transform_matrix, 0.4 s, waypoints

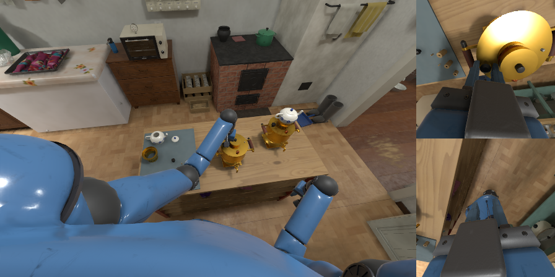R 385 -364 170, 7 -3 -100, -52 -85 -1, 32. L 568 42 220, 0 0 -100, -1 -100 0, 29. Base. Head 14 56. Camera 99 18 947, 55 14 -83, 25 -97 0
right matrix: 0.851 -0.521 0.068 0.385 -0.520 -0.854 -0.035 -0.364 0.076 -0.006 -0.997 0.170; gripper: 0.032
left matrix: 1.000 -0.014 0.002 0.568 -0.014 -1.000 -0.004 0.042 0.002 0.004 -1.000 0.220; gripper: 0.029
base: 0.000 0.000 0.000
head: 0.251 0.971

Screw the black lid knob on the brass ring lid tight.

left matrix: 0.741 0.672 -0.002 0.568 0.672 -0.741 -0.006 0.042 -0.006 0.003 -1.000 0.221
